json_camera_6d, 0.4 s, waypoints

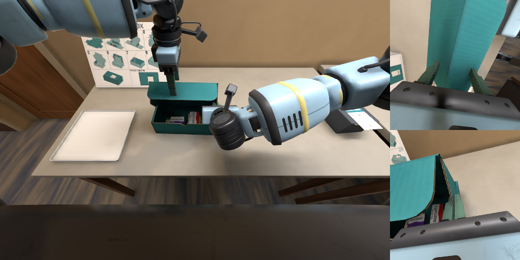R 80 -93 499, 1 -46 89, 100 -2 -2, 2. L -67 -152 428, 0 58 81, -2 81 -58, 72. Base. Head 0 55. Camera 480, 0 -57 -82
{"right": {"position": [0.080, -0.093, 0.499], "rotation": [-0.025, -0.890, -0.455, 1.000, -0.017, -0.023], "gripper": 0.002}, "left": {"position": [-0.067, -0.152, 0.428], "rotation": [1.000, 0.015, -0.011, -0.019, 0.811, -0.584], "gripper": 0.072}, "base": [0.000, 0.000, 0.000], "head": [0.000, 0.961]}

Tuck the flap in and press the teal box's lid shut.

{"right": {"position": [0.080, -0.093, 0.499], "rotation": [-0.022, -0.890, -0.455, 1.000, -0.012, -0.025], "gripper": 0.000}, "left": {"position": [-0.067, -0.150, 0.460], "rotation": [1.000, 0.002, -0.014, -0.010, 0.819, -0.574], "gripper": 0.068}, "base": [0.000, 0.000, 0.000], "head": [0.012, 0.956]}
